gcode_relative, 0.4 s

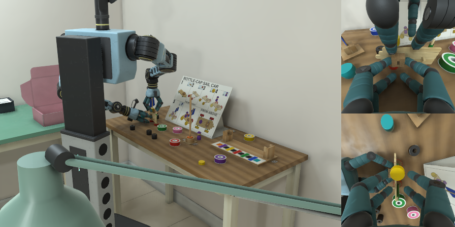R 501 41 87, 0 0 -100, 82 -57 0, 39, tips 19 -28 131, 19 27 131, -19 20 129, -19 -20 129. L 480 66 29, 74 -53 -42, -58 -81 0, 22, tips 18 19 131, 19 -19 131, -19 -11 128, -19 12 129. Base. Camera -1201 -1149 719, 81 51 -30, 53 -85 0

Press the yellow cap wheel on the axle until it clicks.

T1 G91 G1 X-0.9 Y-0.1 Z17.0 A0.0 B0.0 C0.0 S31.4
T1 M100 (thumb) 0.0 4.8 -0.1
T1 M100 (index) 0.0 -4.8 -0.2
T1 M100 (middle) 0.0 -4.4 0.9
T1 M100 (ring) 0.0 2.8 0.9
T2 G91 G1 X0.0 Y0.0 Z0.0 A0.0 B0.0 C0.0 S6.6
